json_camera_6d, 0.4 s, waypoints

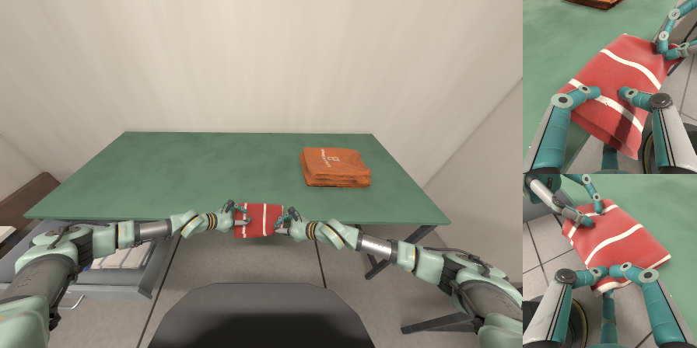R 69 212 713, -67 11 73, 73 -6 68, 5, tips 0 -11 143, 9 2 142, -10 3 142. L -70 188 748, 71 9 70, 69 12 -72, 33, tips 0 24 147, 21 -12 147, -22 -12 148. Base. Head 0 42. Camera 1463, 0 -74 -67
{"right": {"position": [0.069, 0.212, 0.713], "rotation": [-0.120, -0.992, 0.040, 0.733, -0.062, 0.677], "gripper": 0.005, "thumb": [0.000, -0.011, 0.143], "index": [0.009, 0.002, 0.142], "middle": [-0.010, 0.003, 0.142]}, "left": {"position": [-0.070, 0.188, 0.748], "rotation": [0.145, -0.989, -0.021, 0.688, 0.116, -0.717], "gripper": 0.033, "thumb": [0.000, 0.024, 0.147], "index": [0.021, -0.012, 0.147], "middle": [-0.022, -0.012, 0.148]}, "base": [0.000, 0.000, 0.000], "head": [0.001, 0.733]}

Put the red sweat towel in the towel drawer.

{"right": {"position": [0.069, 0.212, 0.713], "rotation": [-0.120, -0.992, 0.039, 0.733, -0.062, 0.677], "gripper": 0.023, "thumb": [0.000, 0.011, 0.127], "index": [-0.020, -0.012, 0.116], "middle": [0.020, -0.011, 0.116]}, "left": {"position": [-0.074, 0.187, 0.747], "rotation": [0.112, -0.994, 0.012, 0.711, 0.071, -0.700], "gripper": 0.000, "thumb": [0.000, 0.002, 0.137], "index": [-0.006, 0.003, 0.131], "middle": [0.006, 0.003, 0.131]}, "base": [0.000, 0.000, 0.000], "head": [0.002, 0.733]}
